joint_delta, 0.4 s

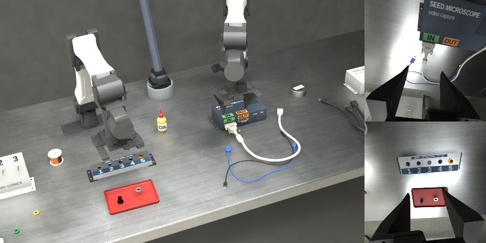R joints 1 25 75 81 90 -2, 396 -296 115, -2 1 -100, -5 100 1, 75. L joints 30 19 81 69 95 24, 372 117 119, 19 -1 -98, 10 100 0, 75. Camera 1595 -542 1075, -76 29 -59, 40 91 -6

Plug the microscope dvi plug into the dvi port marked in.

done
